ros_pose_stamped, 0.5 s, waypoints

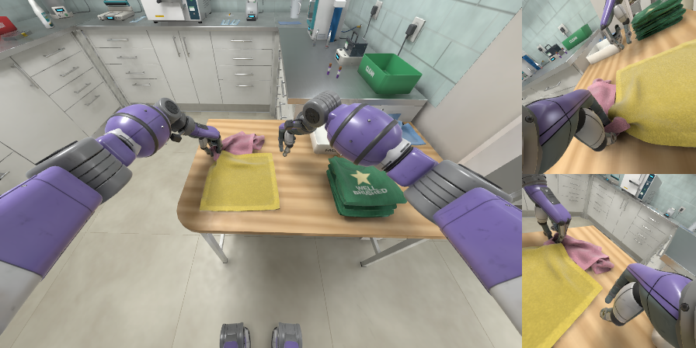R 610 -81 876, -15 9 -98, 94 33 -11, 3, tips 15 34 124, 16 60 125, 6 43 74, -10 40 66. L 652 183 823, -3 -2 -100, -48 88 0, 0, tips 14 -37 123, 16 -58 124, 7 -45 63, -10 -44 56. Base. Head 0 52. Camera 160 0 1311, 62 0 -78, 0 -100 0
right_pose: {position: {x: 0.6099, y: -0.0813, z: 0.8755}, orientation: {x: -0.578, y: -0.811, z: 0.006, w: 0.088}}
right_gripper: {position: 0.0033}
right_thumb: {thumb_x: 0.0152, thumb_y: 0.0335, thumb_z: 0.1243}
right_index: {index_x: 0.0159, index_y: 0.0601, index_z: 0.1252}
right_middle: {middle_x: 0.0064, middle_y: 0.0434, middle_z: 0.0745}
right_ring: {ring_x: -0.0098, ring_y: 0.0401, ring_z: 0.0660}
left_pose: {position: {x: 0.6518, y: 0.1827, z: 0.8232}, orientation: {x: 0.248, y: -0.969, z: 0.004, w: 0.018}}
left_gripper: {position: 0.0000}
left_thumb: {thumb_x: 0.0144, thumb_y: -0.0372, thumb_z: 0.1232}
left_index: {index_x: 0.0159, index_y: -0.0582, index_z: 0.1243}
left_middle: {middle_x: 0.0067, middle_y: -0.0446, middle_z: 0.0628}
left_ring: {ring_x: -0.0099, ring_y: -0.0435, ring_z: 0.0556}
base: {forward: 0.0000, left: 0.0000, turn_left: 0.000}
head: {pan: -0.002, tilt: 0.902}

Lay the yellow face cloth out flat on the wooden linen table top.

right_gripper: {position: 0.0029}
right_thumb: {thumb_x: 0.0146, thumb_y: 0.0350, thumb_z: 0.1243}
right_index: {index_x: 0.0158, index_y: 0.0605, index_z: 0.1253}
right_ring: {ring_x: -0.0098, ring_y: 0.0402, ring_z: 0.0666}
left_pose: {position: {x: 0.6525, y: 0.1838, z: 0.8229}, orientation: {x: 0.253, y: -0.967, z: 0.004, w: 0.018}}
left_gripper: {position: 0.0060}
left_thumb: {thumb_x: 0.0152, thumb_y: -0.0291, thumb_z: 0.1242}
left_index: {index_x: 0.0149, index_y: -0.0644, index_z: 0.1255}
left_middle: {middle_x: 0.0067, middle_y: -0.0436, middle_z: 0.0721}
left_ring: {ring_x: -0.0099, ring_y: -0.0405, ring_z: 0.0615}
base: {forward: 0.0002, left: 0.0000, turn_left: 0.000}
